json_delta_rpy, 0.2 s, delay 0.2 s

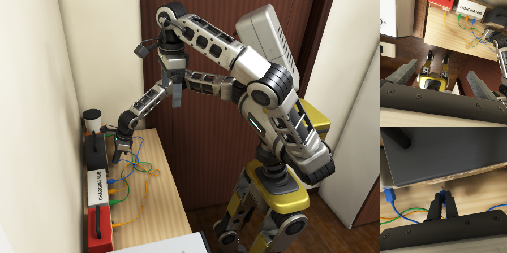R 565 -317 900, 34 -1 -94, -2 -100 0, 10. L 403 -13 1369, 0 0 -100, 0 -100 0, 110. Base. Camera 598 716 1777, -27 -77 -57, -95 30 5

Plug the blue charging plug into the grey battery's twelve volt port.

{"right": {"position": {"x": 5.3, "y": 0.2, "z": 0.1}, "grip": 0.00}}
